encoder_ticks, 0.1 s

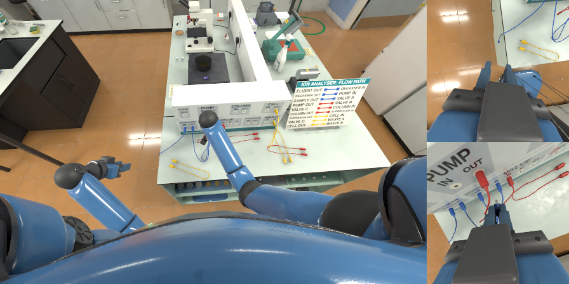R joints -26 17 96 -18 -90 39, 585 -42 981, 46 -12 -88, -28 -96 -1, 13. L joints 42 -8 135 27 -108 -47, 381 359 1027, 48 -15 -87, -30 -95 0, 31. Torso joints 761. Base. Camera 97 -5 1670, 50 -4 -87, -8 -100 0
1747,2243,3135,1840,1018,2491,13,2527,1957,3581,2352,816,1516,31,761,0,0,2048

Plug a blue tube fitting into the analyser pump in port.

1734,2279,3114,1876,1067,2367,0,2526,1957,3581,2352,816,1517,31,761,0,0,2048
